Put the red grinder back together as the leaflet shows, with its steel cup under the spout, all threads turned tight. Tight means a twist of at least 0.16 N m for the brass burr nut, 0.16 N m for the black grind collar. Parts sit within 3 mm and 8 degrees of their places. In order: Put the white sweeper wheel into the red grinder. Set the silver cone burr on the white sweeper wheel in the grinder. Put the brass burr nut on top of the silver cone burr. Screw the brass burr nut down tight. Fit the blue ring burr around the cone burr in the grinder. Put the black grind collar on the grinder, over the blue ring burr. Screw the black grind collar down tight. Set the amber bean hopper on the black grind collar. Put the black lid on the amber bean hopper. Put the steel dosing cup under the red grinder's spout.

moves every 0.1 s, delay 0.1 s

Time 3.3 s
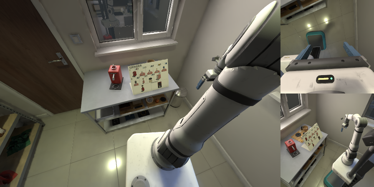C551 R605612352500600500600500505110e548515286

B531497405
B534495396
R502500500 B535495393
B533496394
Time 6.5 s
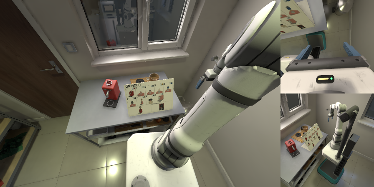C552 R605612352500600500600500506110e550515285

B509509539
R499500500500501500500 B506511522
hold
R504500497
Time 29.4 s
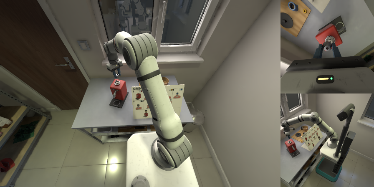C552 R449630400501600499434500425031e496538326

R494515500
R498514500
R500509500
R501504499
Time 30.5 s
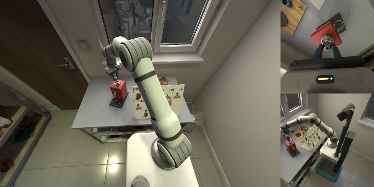C552 R446637400500600499433500425031e493542328

R500501500
R499502500
R500504500
R500505500
R500505500
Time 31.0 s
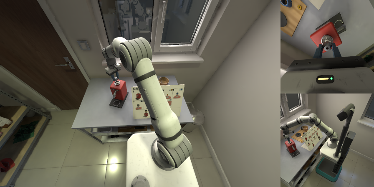C552 R446638400500600499433500425031e492542328

R500505500
R500506500
R500505500
R500505500
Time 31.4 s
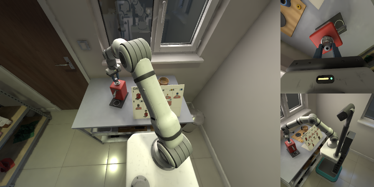C551 R446641400500600499433500425031e492543329

R500505500
R500506500
R500500500
hold
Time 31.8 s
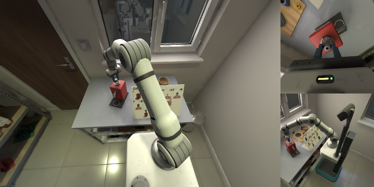C551 R445642401500600500433500425031e492543330

hold
hold
hold
hold
hold
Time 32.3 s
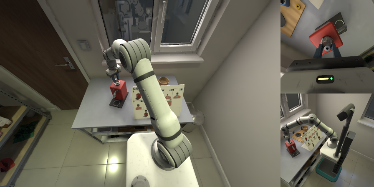C551 R446642400500600499433500425031e492543329

hold
R500500500
R500502500
R500504500
R500505500
R500506500
R500506500
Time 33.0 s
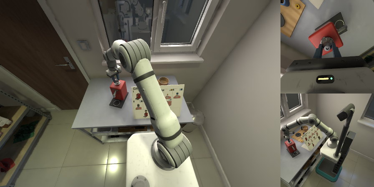C551 R446643400500600499433500425031e491544330

R500506500
R500505500
R500504500
R500502500
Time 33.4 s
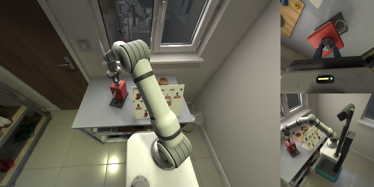C551 R446646400500600499433500425031e491545330

hold
hold
R500500500500500500510
R500500500500500500509
hold
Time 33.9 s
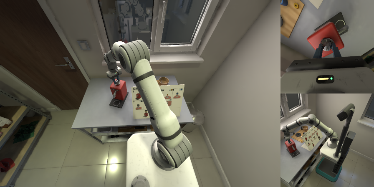C551 R446647400500600499433500425033e491545331

hold
hold
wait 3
R500488500
R501477500
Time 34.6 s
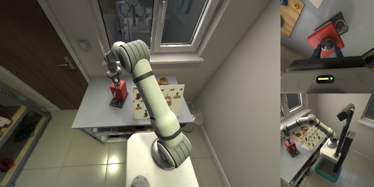C552 R446646400500600499433500425040e491545331

R504475500
R510481500500499500500
R524493501500493500500
R539506501500484500504
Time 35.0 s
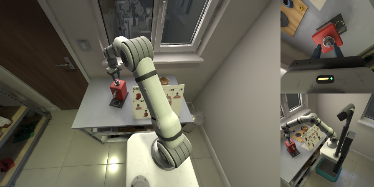C552 R449637400500600500435500424040e494541328

R548515501500472500500
R550522501500463500500
R548527501500459500500
R547530501500457500500
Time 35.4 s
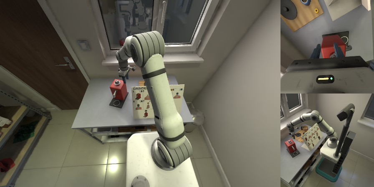C551 R469645401500600500474500403044e502537328

R545532501500457500500
R543534501500457500500
R540538501500457500500
R537541501500458500500
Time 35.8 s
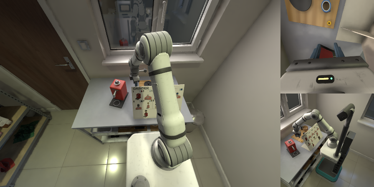C551 R489659401500600500538500407044e510538333

R531545501500462500500
R525546502500467499500
R517545501500479499500
R509540500500492500500
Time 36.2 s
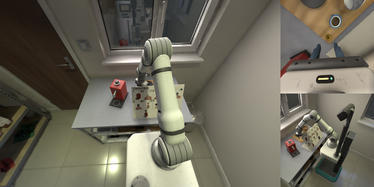C552 R501679402500600500579499439044e514546342

R503529499
R501518500
R500509500
R500505500
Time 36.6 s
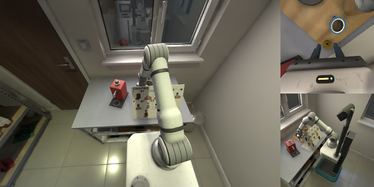C552 R503691401500600500581500442044e514555349

hold
hold
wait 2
R499504500
R499508500
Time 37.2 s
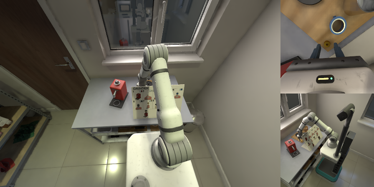C552 R503691401500600500581500441044e514556349

R499509500
R500508500
R500506499
R500504500500500500474
